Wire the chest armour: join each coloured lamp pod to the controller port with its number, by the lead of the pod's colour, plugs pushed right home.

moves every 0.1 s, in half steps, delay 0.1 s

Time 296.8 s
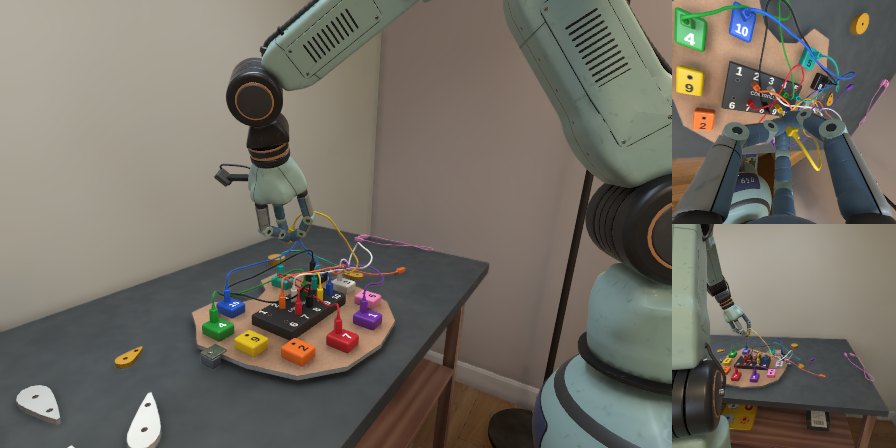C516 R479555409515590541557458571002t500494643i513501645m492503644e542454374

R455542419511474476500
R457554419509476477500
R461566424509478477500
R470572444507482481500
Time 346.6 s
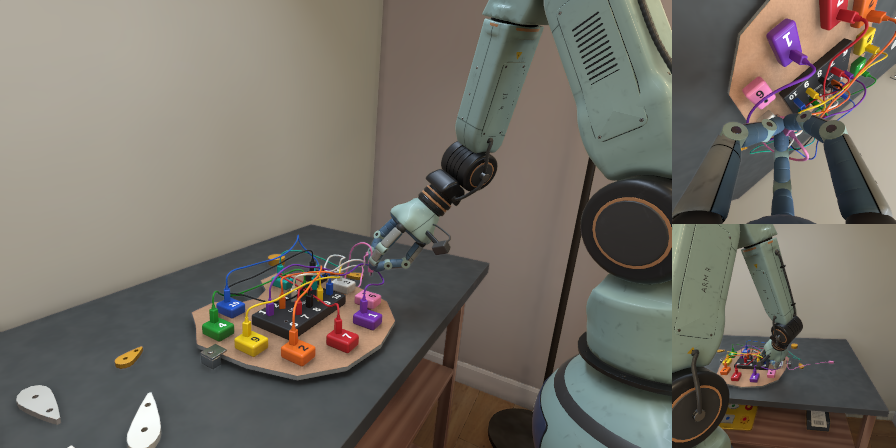C516 R522576429439579499421439503003t500492644i510502644m490502644e569446395

R493528505497496496500m534491473
R496514503t500509495
hold
Rt500521485i470486477m530487477
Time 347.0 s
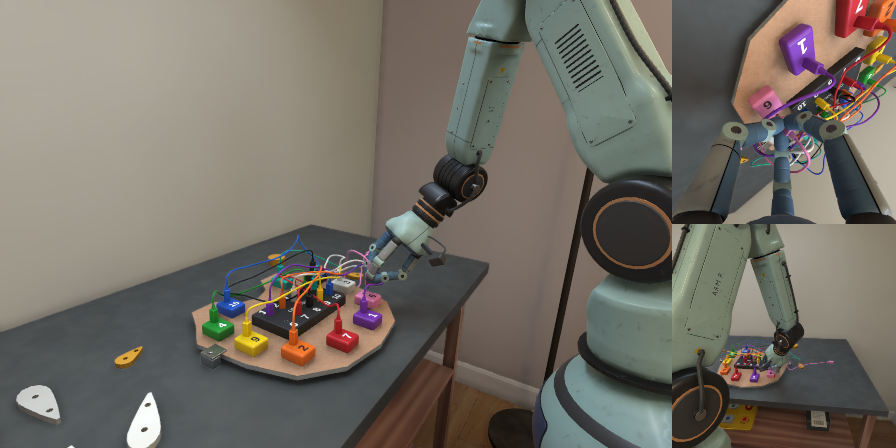C516 R521580429440580497420440502003t500492644i510502644m490502644e567449399

hold
Rt500520486
Ri470487477
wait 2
R496510503504500501500
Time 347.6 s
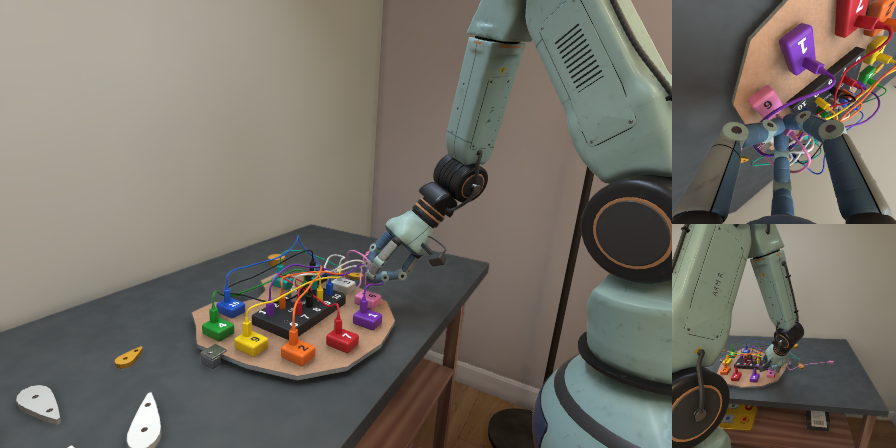C516 R521580429440580497420440502002t500494644i510502644m490502644e567449399

R495518505506500503500
R493520505505500503500
R495516505
R498514502
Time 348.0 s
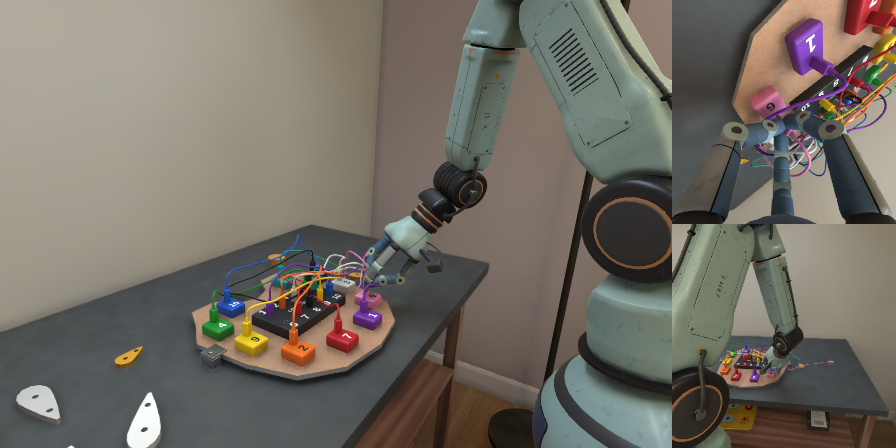C516 R520582430439579499421439500002t500494644i510502644m490502644e565451402

R502512502
R502512500m529487478
R500512500
R498508500
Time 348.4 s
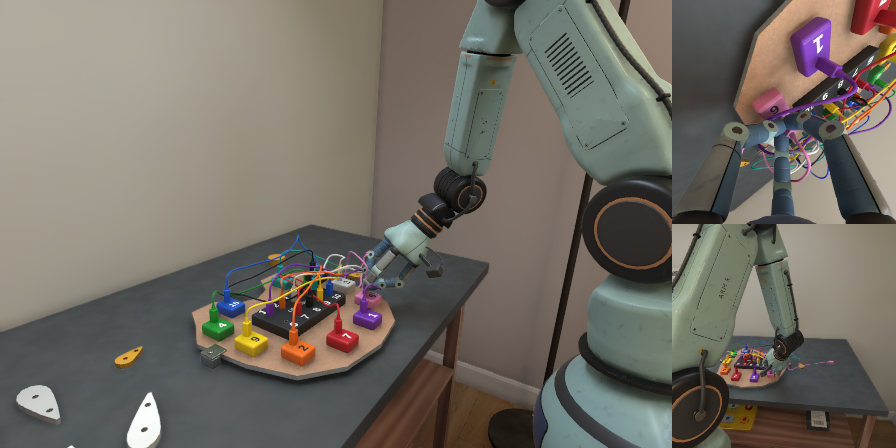C516 R520584430438579499421438500001t500495643i510502644m490503644e564452404

R496508501t500517488i471487477
hold
hold
R498514500
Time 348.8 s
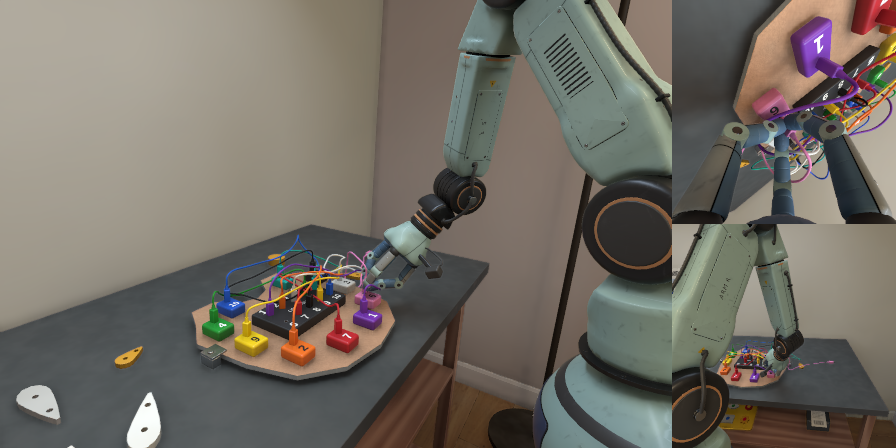C516 R520584430438579499421438500001t500495643i510502644m490503644e564453404

R500520500
R500522502
R500518502
R500518500t500516488i470485476m529485477
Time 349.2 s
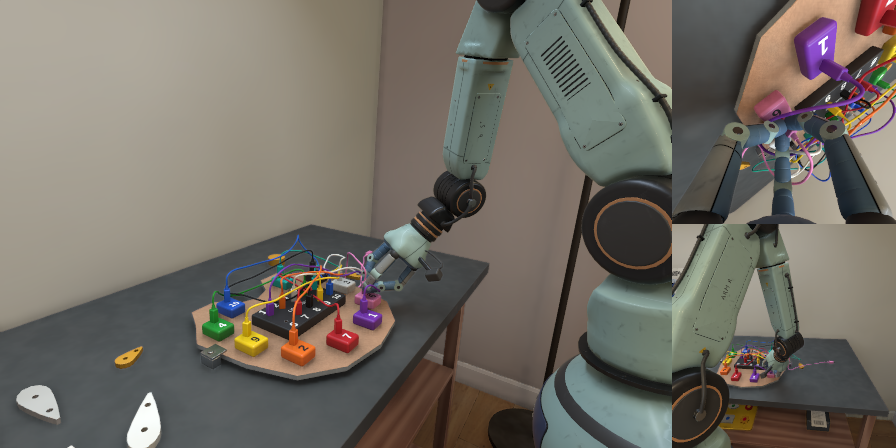C516 R520586430438579499421438500001t500496642i510504644m490504644e564454406

hold
R498518500t500516488m530484476
Ri469483475m531484475
Rt500516488i468483474
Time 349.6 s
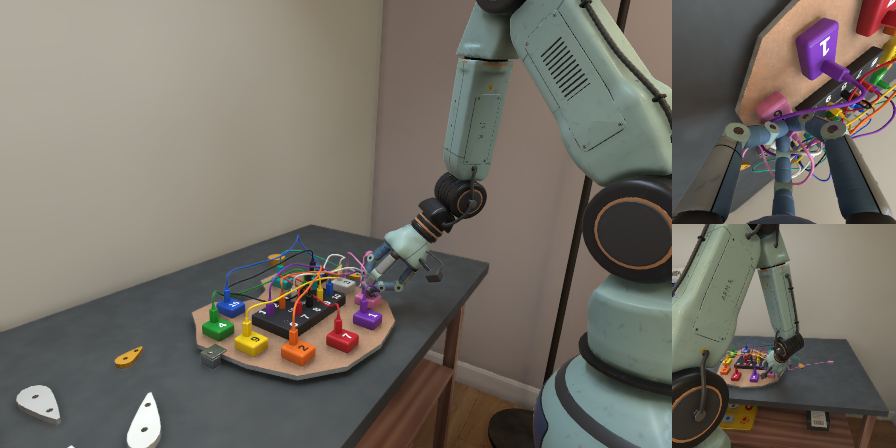C516 R520586430438578499422438500001t500497641i510505644m490505644e564454406

Rm531483474
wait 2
R498508500t500514490i471485478m529485478
R500500500t500502497i483492490m516492490
R500500500t500489503i500502500m500502500
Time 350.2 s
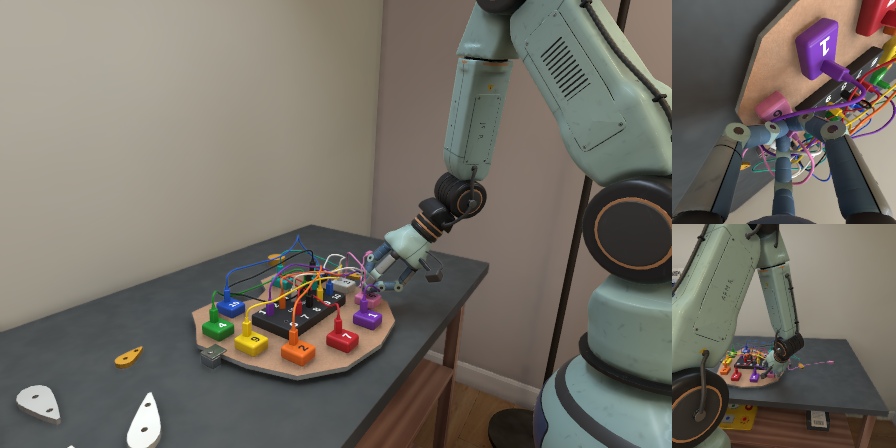C516 R520586430438578499422438500001t500497642i510504644m490504644e564454406

R500502500t500485504i506506502m494506502
R500500500t500485505i506506502m494506502
R502492500t500491503i506506502m494505502
R514474500t500491504i503502501m495504502
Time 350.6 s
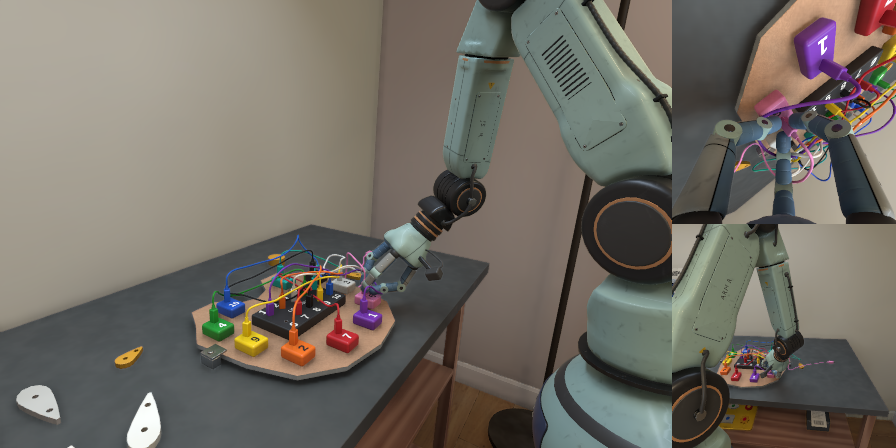C516 R520585430439579499421439500014t500487644i515508646m486508645e564453405

R526452500t500492503i500500501
R538430501503498495500i499499500
R543420504507494489500t500499500m501500500
R535430521510488483500t500503499m502498499
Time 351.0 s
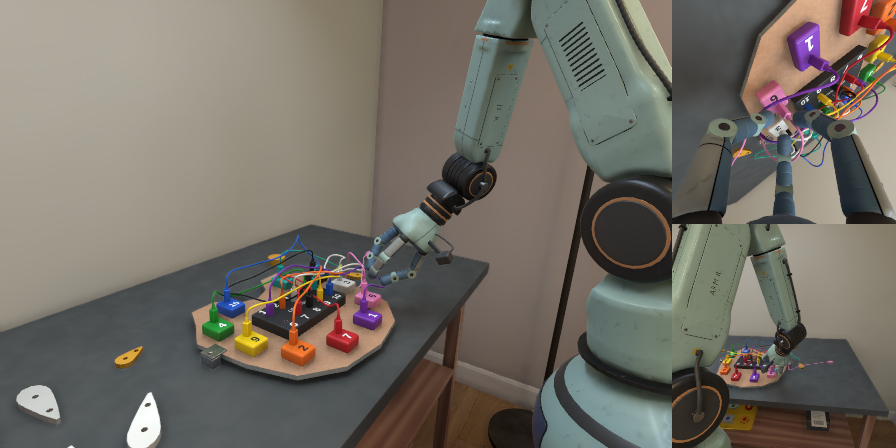C516 R527574431440580500420440498027t500477648i517510647m481511647e573444391

R526446545513482476500
R516468560514480472500
R507486566514482472500
R501496566516482472500t500501500
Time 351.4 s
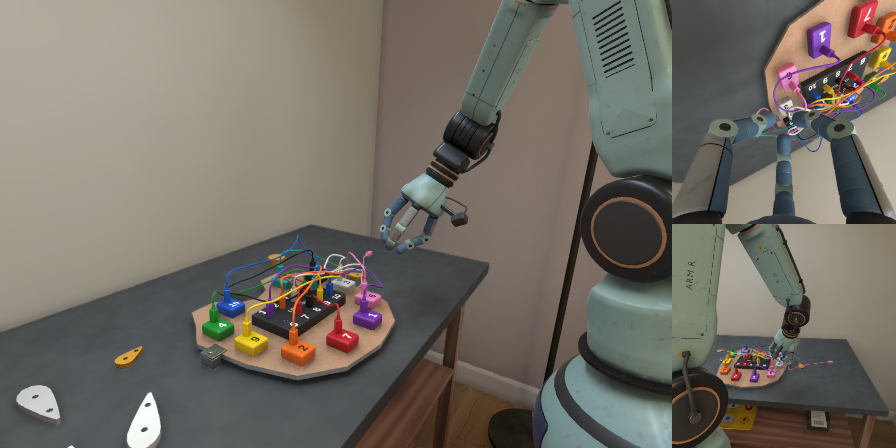C516 R532564439453588501413453485023t500480647i517510647m483510646e575441385

R497502565518482471500
R494506561518482471500
R492510558516480472500
R491512556516480472500
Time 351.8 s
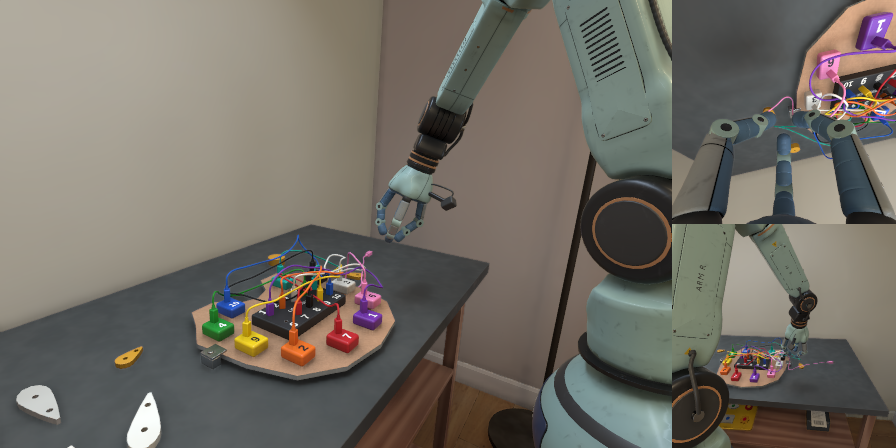C516 R532564453472596507409475468022t500481647i517510647m483510646e572444390

R491514554518482471500
R489514552518482471500
R489516552516480472500
R487518552516480472500
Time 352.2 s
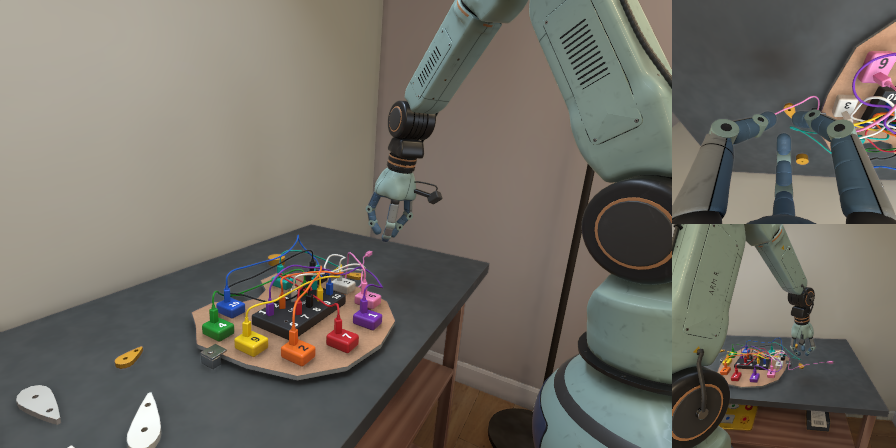C516 R530567467493598518413502451022t500481647i517510647m483510646e564450398

R487520550518482471500
R487520550518482471500
R487522550516480472500
R485524553516480472500
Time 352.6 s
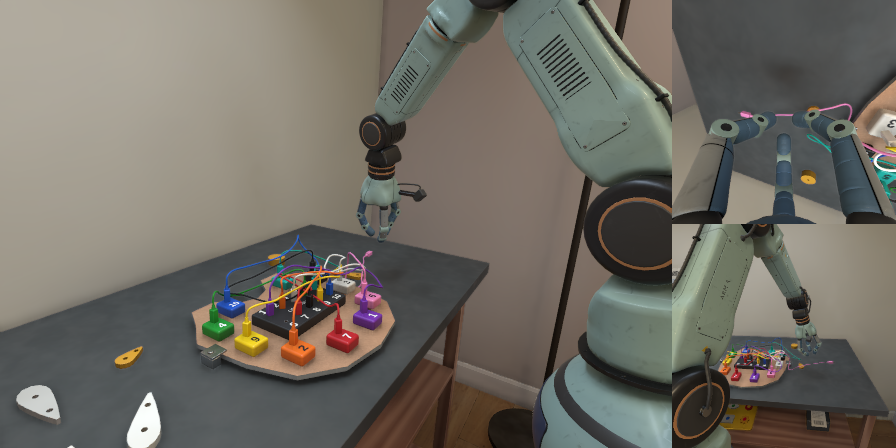C516 R527572478510595529424526441022t500481647i517510647m483510646e556457405

R485524554518482471500
R483526557518480471500
R483528557518480471500
R484532561518480471500
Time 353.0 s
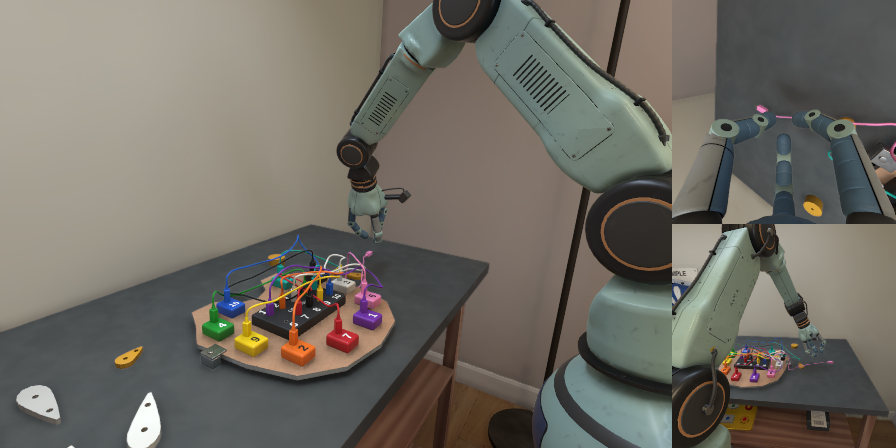C516 R524577491524587543441548435022t500481647i517510647m483510646e548467412

R487534564517482474500
R492538558513484478500
R496540545512488482500
R502532528
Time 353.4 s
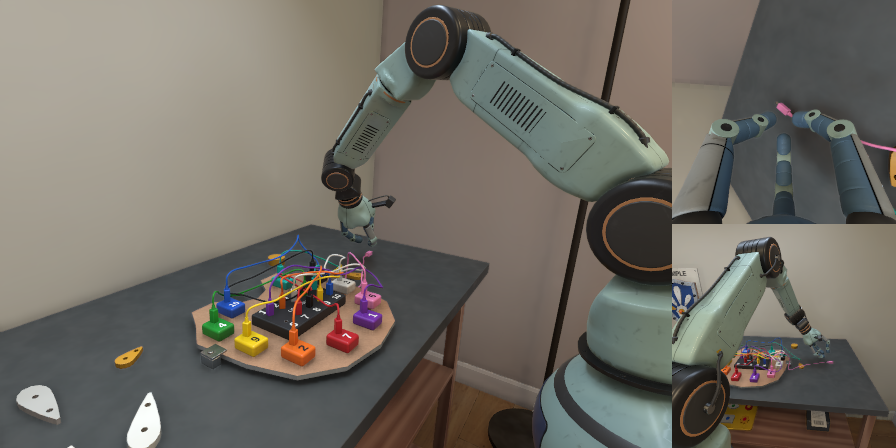C516 R522584504533577555459564435022t500481647i517510647m483510646e541480419

R506524515503498495500
hold
R502504502
hold
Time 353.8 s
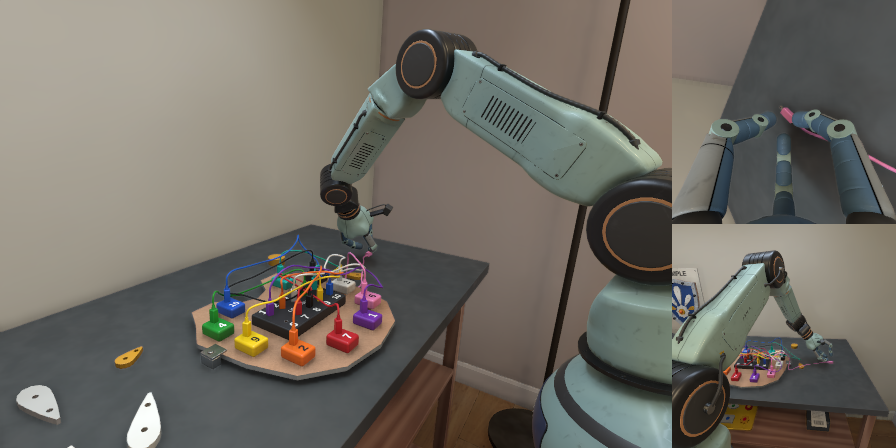C516 R523588507534574557463567436022t500481647i517510647m483510646e540483420

hold
hold
R506510511498496502500
R513520520498494502500
R513526518
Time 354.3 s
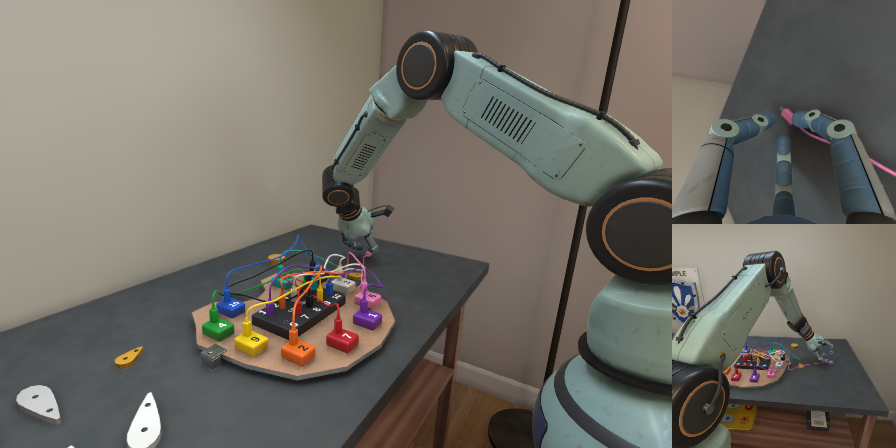C516 R523590508533575557464566434022t500481647i517510647m483510646e541483421

R505526509
R501518504
R500508502
hold
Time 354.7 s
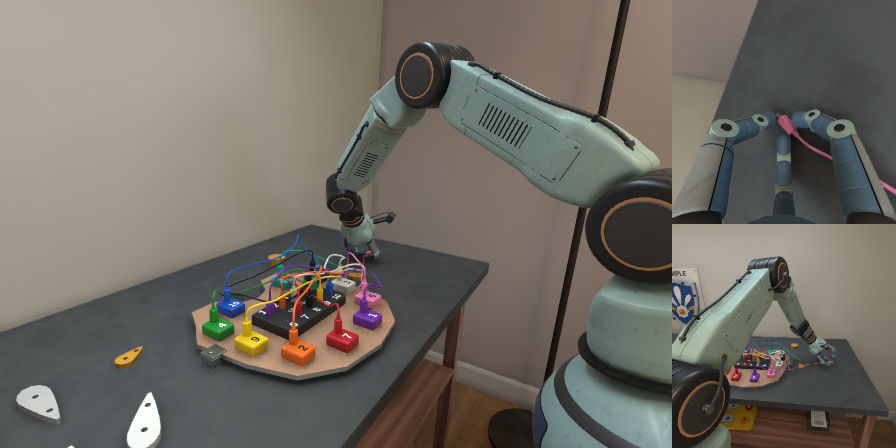C516 R525594510532575558464566434022t500481647i516509646m483509646e541486424

hold
R500502500
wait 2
R500504500t500505500i496498500m504499500
R500506500
R500508502t500505500i496499501m504499501
R500508502t500505500i496499501m503499501
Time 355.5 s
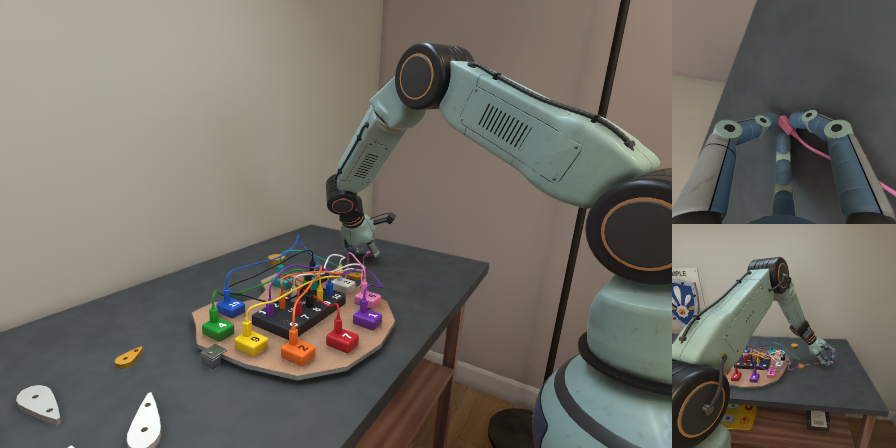C516 R525595510532575558464566434015t500485647i514507646m486507646e541487424

R502508500t500502500i500502501m499502501
R502510502t500506496i491497495m508498496
Rt500513492i483493489m517493490
R500506502t500517490i478491485m522491486
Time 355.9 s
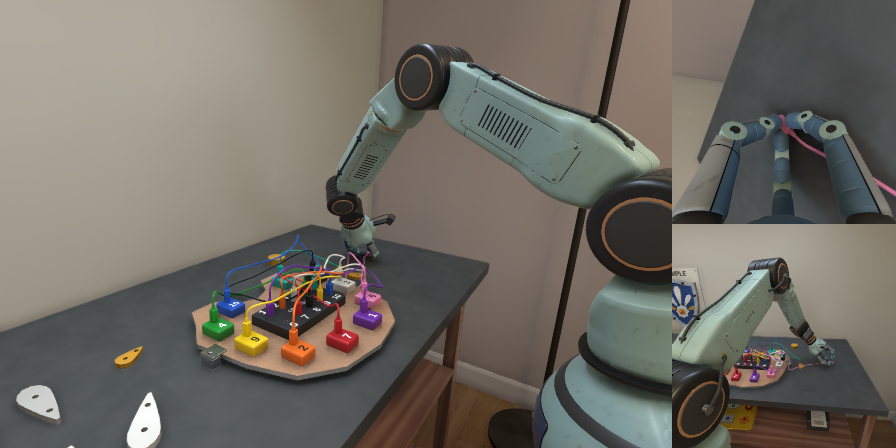C516 R525596510532575558464566434008t500489646i511503646m487504645e540487424

R500494500t500521486i472487478m528487479
R500480500t500523484i469486474m530486475
R500458500t500520486
R502446500i470487475m530487476
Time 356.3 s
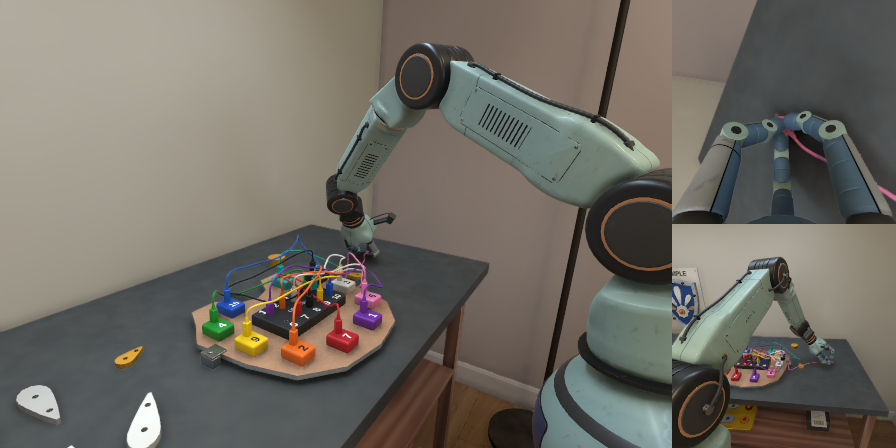C516 R525594510532575558464566434002t500493643i510502644m489502644e541486423

R502450500i469487475
R500466500i469487474m531487475
R498482500
hold
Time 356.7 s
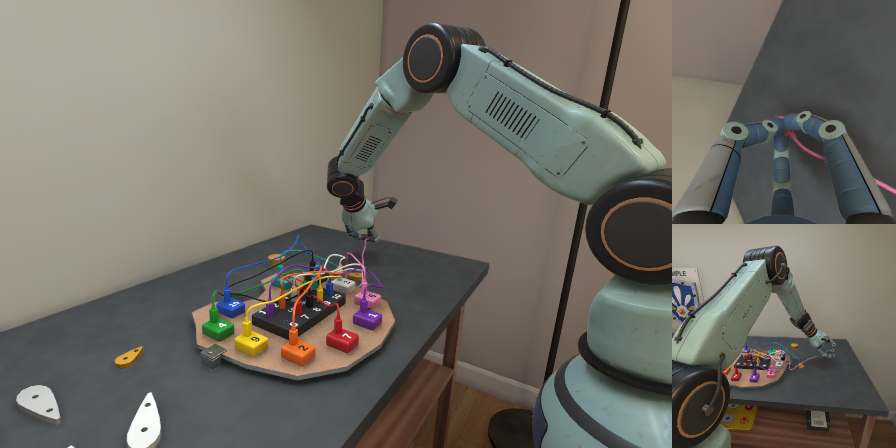C516 R525584510532575558464566434002t500494643i510502644m489502644e543480421

Ri468487474
Rm531488475
R501498496
R503484479501506506500i468488474
R505468461504514512500
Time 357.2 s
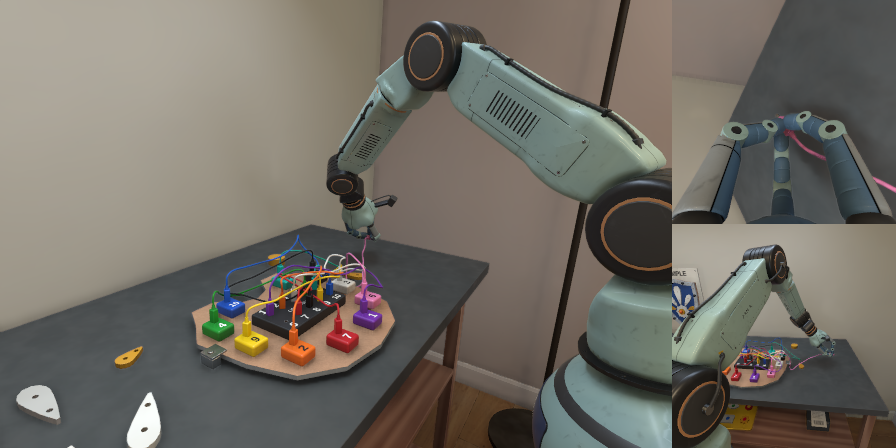C516 R525583510532575558464566434002t500494643i510502644m489502644e543479420

R507456445506522517500t500518488m532488475
R506452437505528522500
R506454437505530524500
R502458437505530524500
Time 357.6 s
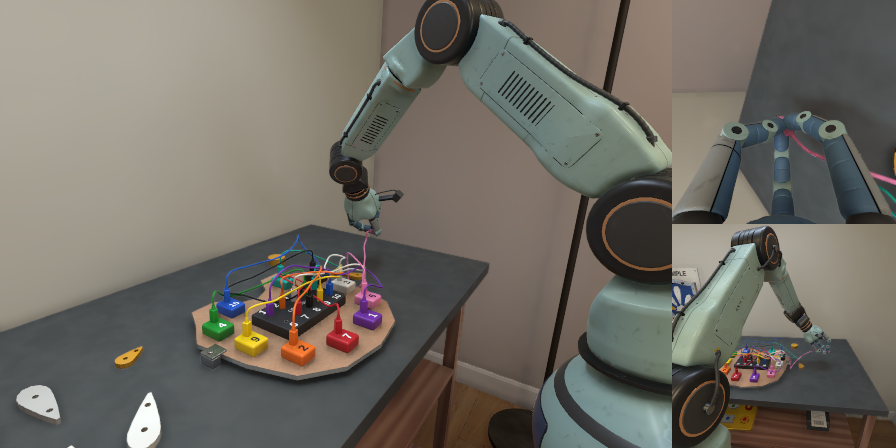C516 R526575499531577556447563443002t500494643i510502644m489503644e546469413

R500464437505530524500
R498468438505530524500i468489474
R494472440505530522500m532489475
R492476443505530522500
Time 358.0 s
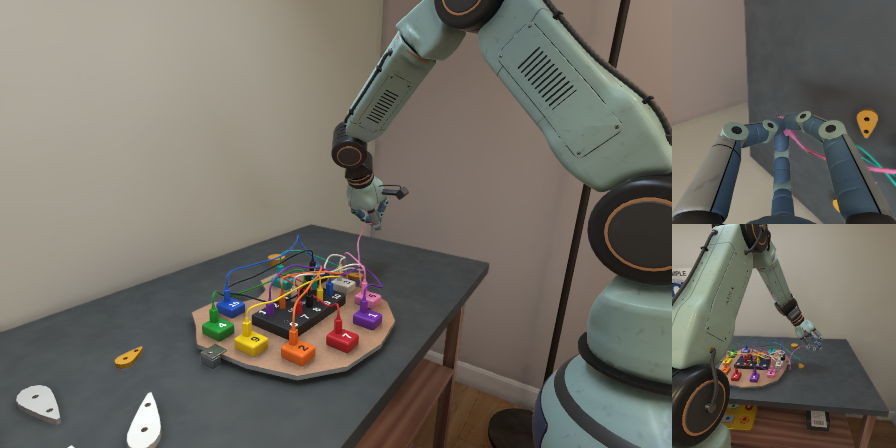C516 R526567486529580553426554460002t500494643i510502644m489503644e551459403

R490480445505528524500t500517489
R492480443505530524500i467489474
R492482443505530524500
R491482447507530523500
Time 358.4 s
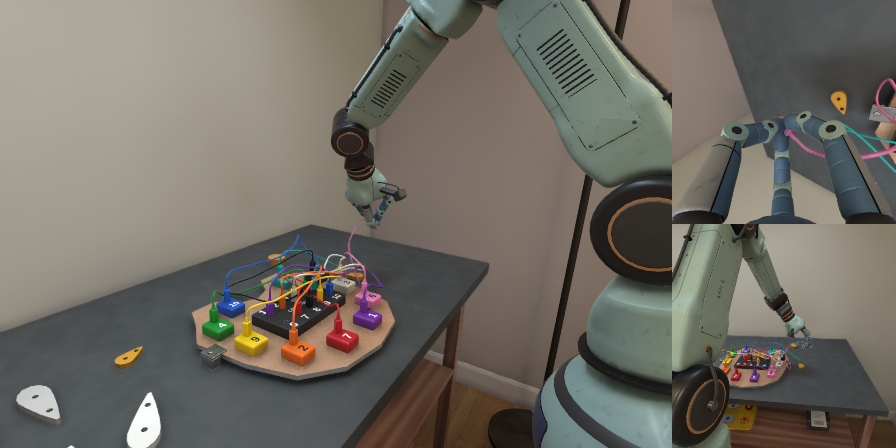C516 R524562473526582551411541481002t500494643i510502644m489503644e554453395

R489484447507528523500t500516489
R489486447505528522500t500516490i468489474
R487486447505528522500t500515490
R485486448505530524500m532489475
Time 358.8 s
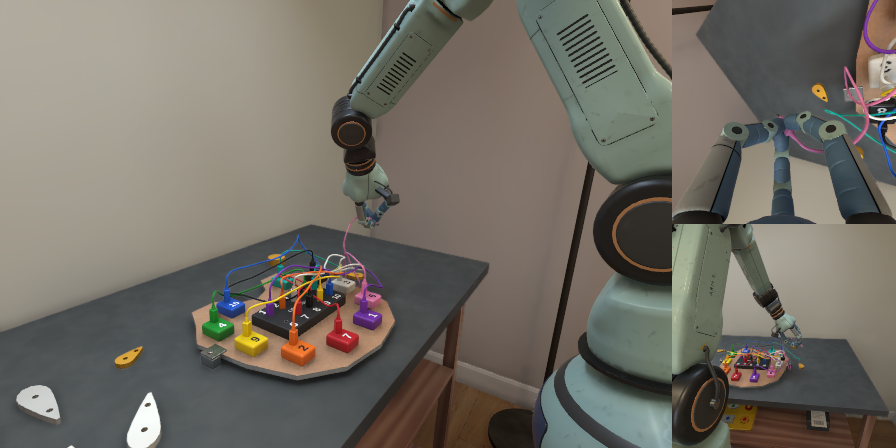C516 R522558461523584550403525503002t500494643i510502644m489503644e558448389

R485488448505530524500
R485490450505528524500i468490474
R483492450505528524500
R481492450505528524500
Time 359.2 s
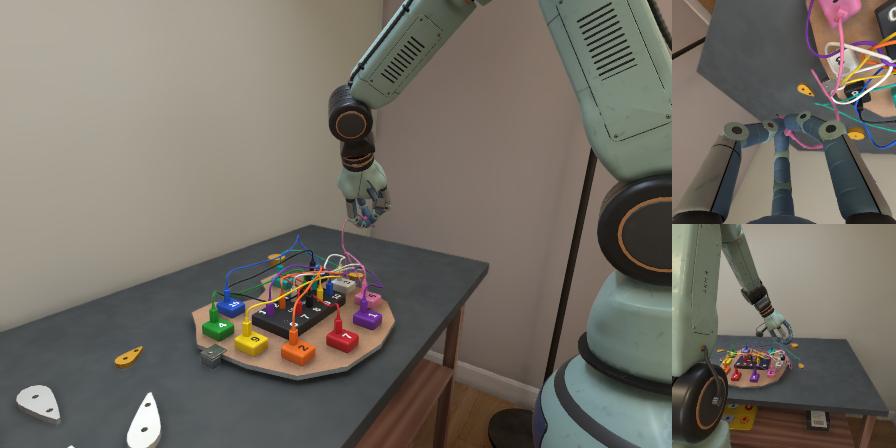C516 R518556450519585549403507525002t500494644i510502644m489503644e562445383

R479492450505530524500t500514491m532490475
R477494451505530524500i467490474
R475496451505530524500
R473498453507528523500
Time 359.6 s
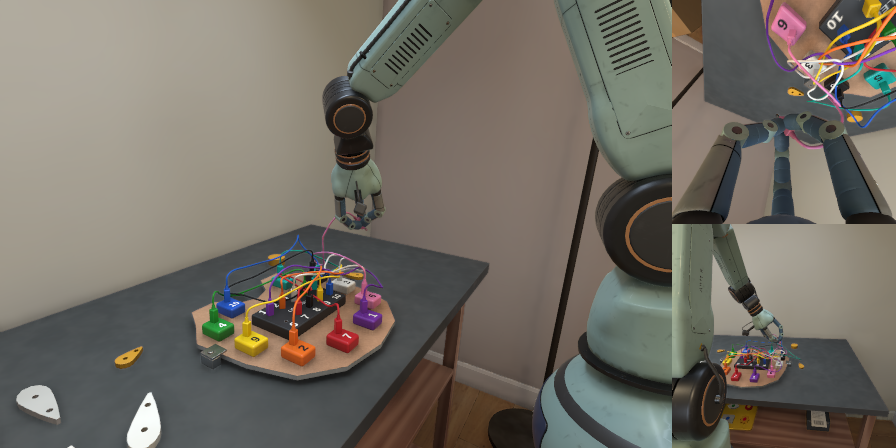C516 R514554439515586549412489546002t500494644i510502644m489503644e564443379

R469500454507528523500i468490475m531490476
R467500452505530524500
R467502452505528524500i467490474m532490475
R466504454505528524500
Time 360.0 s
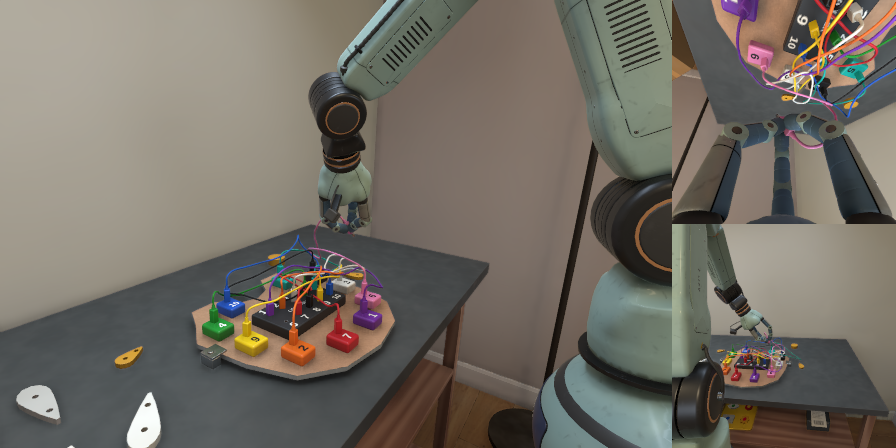C516 R506554427510585551429470564002t500494644i510502644m489503644e563443376

R463506453505530524500
R461506453505530524500t500513492
R461508451507528523500
R463510451507528523500
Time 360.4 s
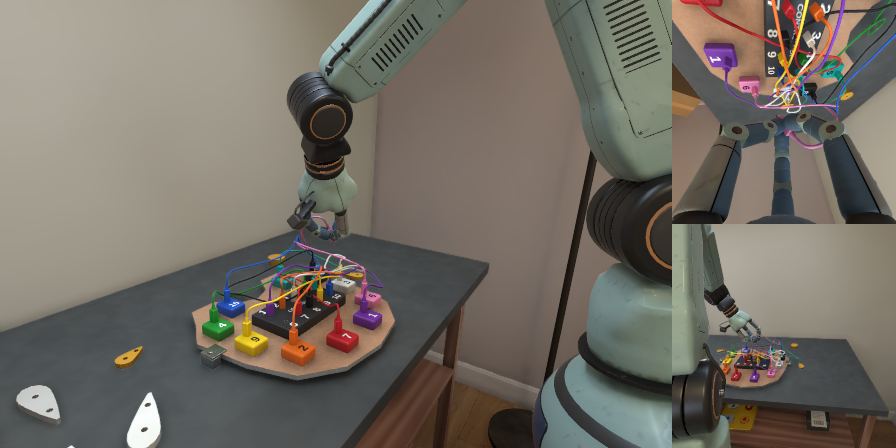C516 R499555418507584553448458574002t500494644i510502644m489503644e559444375

R461512449505528525500i468491475m531491476
R459518447505530525500
R457524447505530524500t500513492
R457534447507528523500m532490476
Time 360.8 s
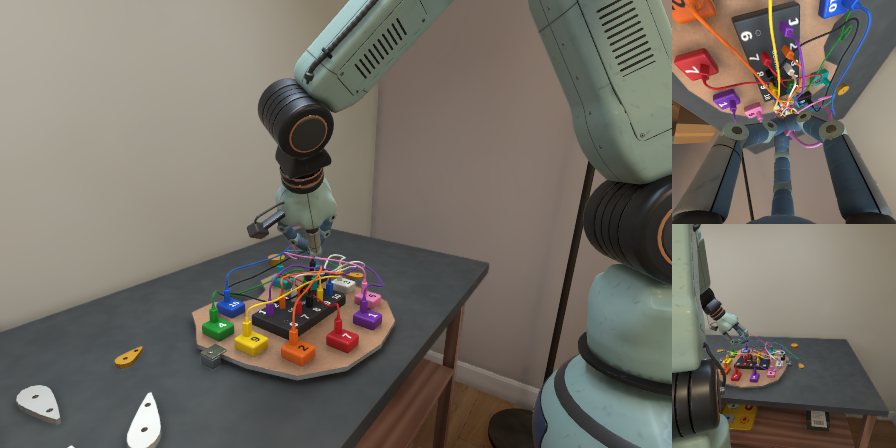C516 R491557407504583556474447580002t500494644i510502644m489503644e553447372

R464552456507528523500
R471568466505528524500t500512493m532491476
R483572480504520518500
R493564493501510510500m531491476
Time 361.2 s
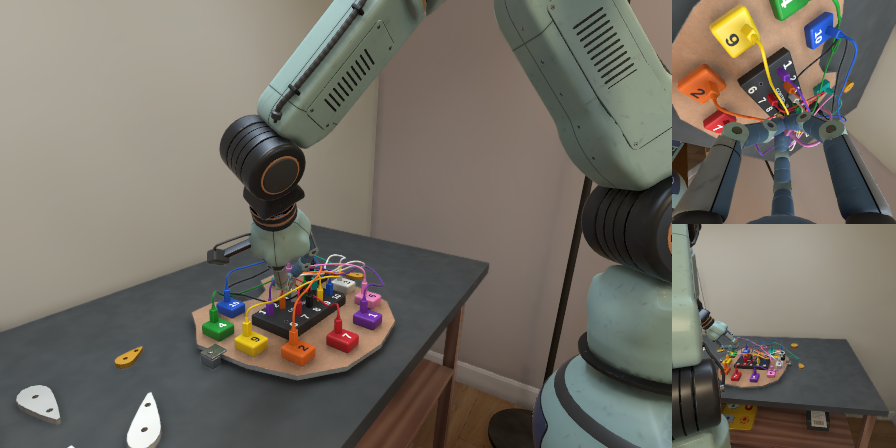C516 R482570397503580560503440580002t500493644i510502644m489503644e537456367

R496546503501504504500i468492476
R495528505500502502500t500512493m531491477
R497514505t500519487i472487478m528487479
hold
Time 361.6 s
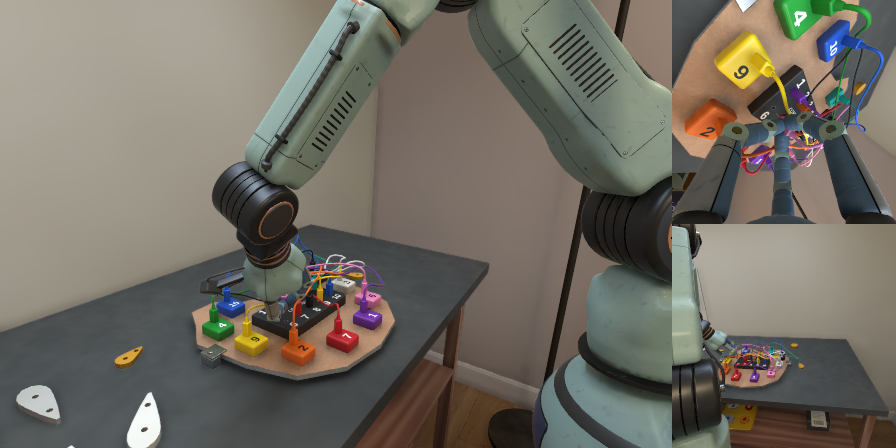C516 R481579397503580560508440579002t500493644i510502644m489503644e533461367

hold
Ri472488479m528488480
hold
Rt500518488
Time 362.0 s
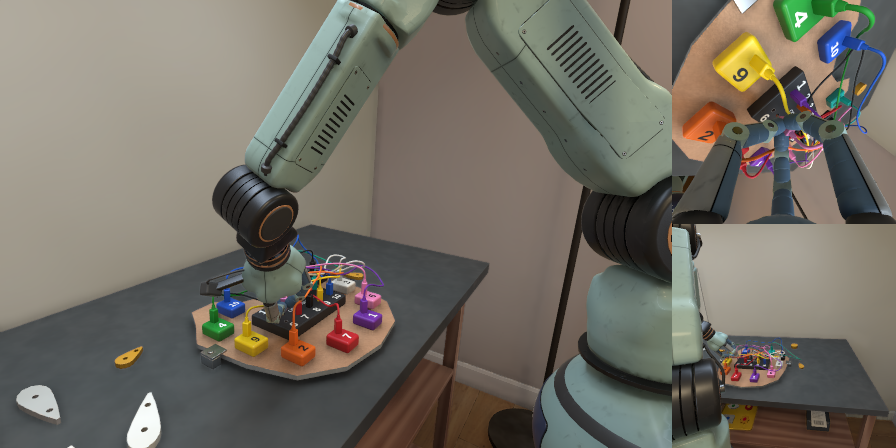C516 R481579398502580560508440579002t500494644i510502644m489503644e533460367

Rm527488480
hold
R500502500t500517488
R500512502501500496500
R503522504503500490500
R503522506503500492500
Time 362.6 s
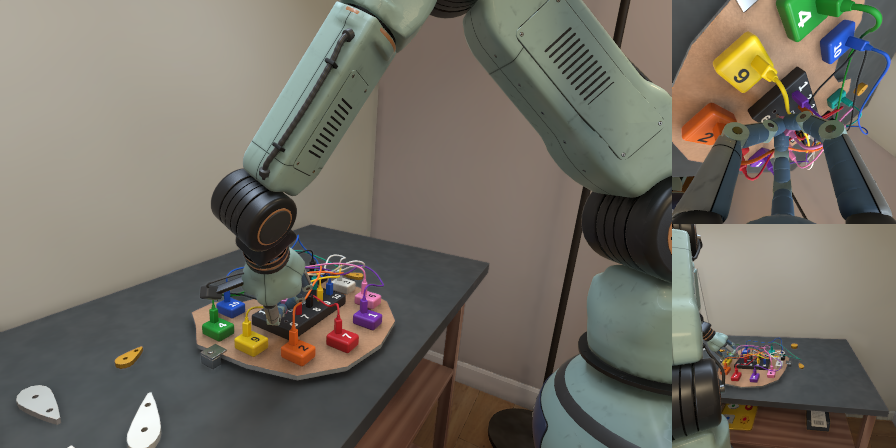C516 R481581398504579561506439579002t500494644i510502644m489503644e532461367

R503516506
R504514501
R502512498
R500512498m528488480
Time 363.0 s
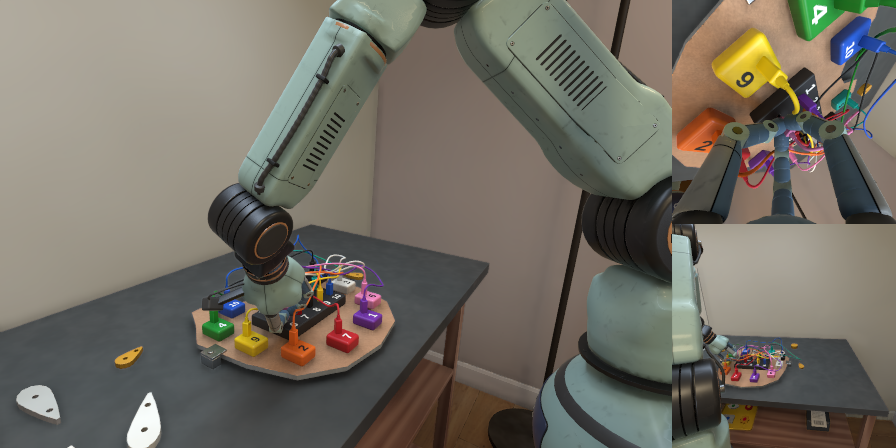C516 R482584399506578562505438578002t500495643i510502644m489503644e529464367

R500512500t500517488m528487479
R500510502i472487478
hold
hold
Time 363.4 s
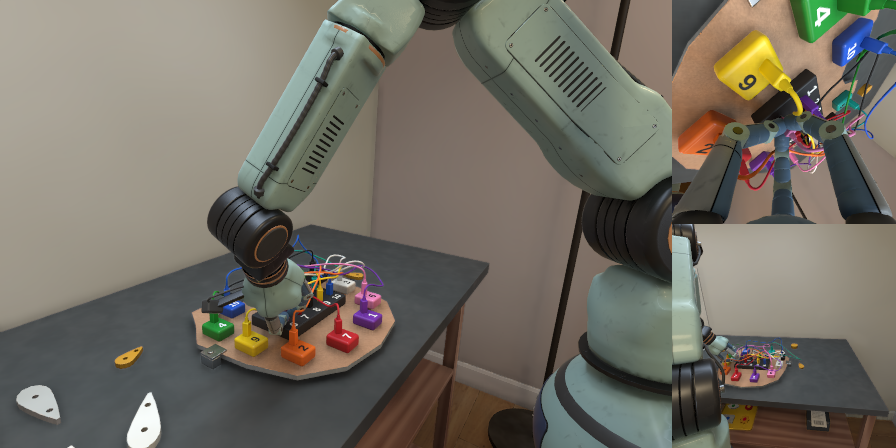C516 R482584398506578562505438578001t500495643i510502644m489503644e528465367

R500516502
R500522502
R500522500
R500522500i471486478
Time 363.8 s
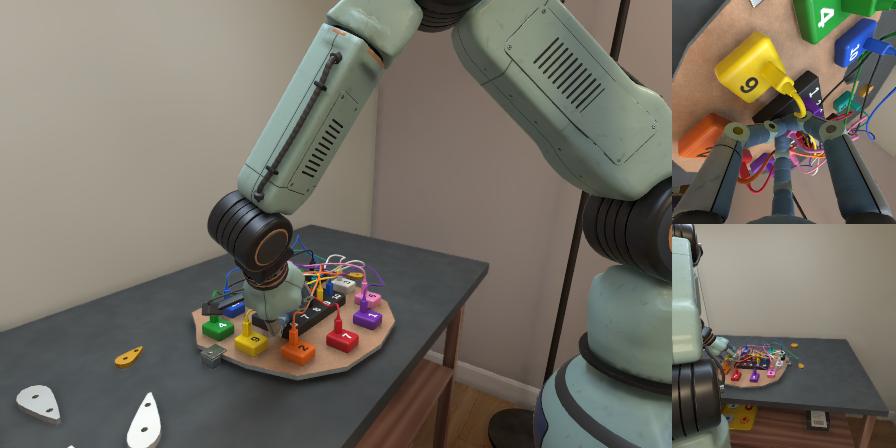C516 R482586398506578562505438578001t500496642i510503644m489504644e528465367

Rt500516489
hold
R500518502
Ri472485478
Rt500514490
hold
R500518502
hold
R500516502i473485479m528485480
R500508502t500507495i480489486m521489487
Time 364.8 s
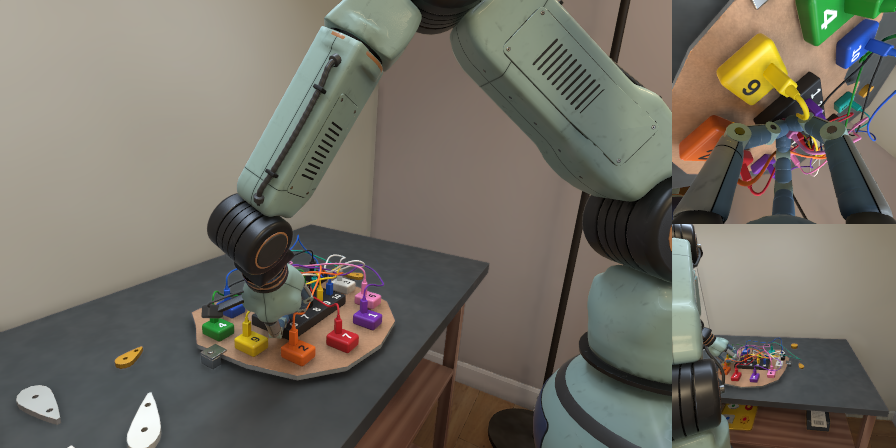C516 R482586398506578562505437578001t500498642i509505644m489505644e527466367

R500502502t500494501i494498497m507497497
R500502502t500485504i505504502m496504502
R500502500t500485504i507506502m495505502
R500500500i507506502m494505502
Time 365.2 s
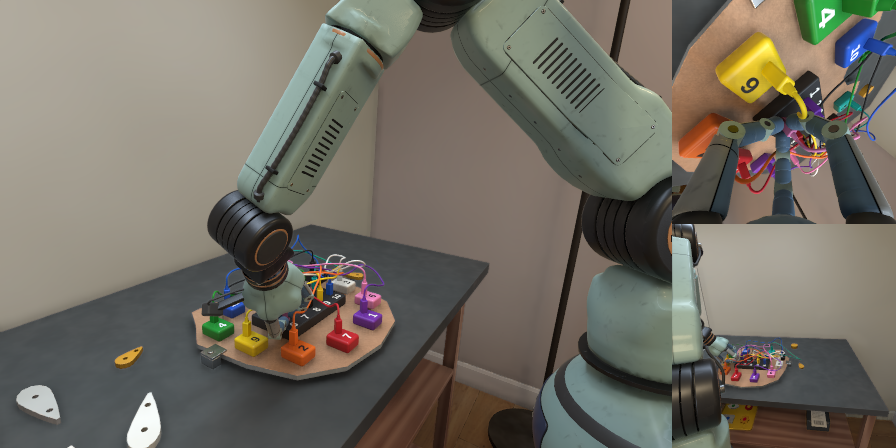C516 R482585398506578562505438578010t500488644i512506645m487507645e528465367

R500494500t500491503m495504502
R501474492t500491503i503503501m498501501
R500458482t500492503i501501500m501500500
R498462484t500498501i499499500
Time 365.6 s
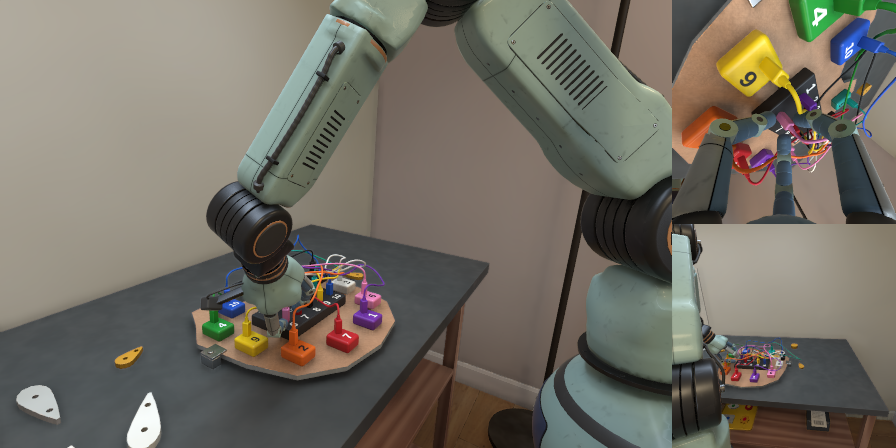C516 R482580397506579562505438578026t500478647i518511647m482510647e531462366

R499476492t500502500
Rt500503499
R500498498
hold
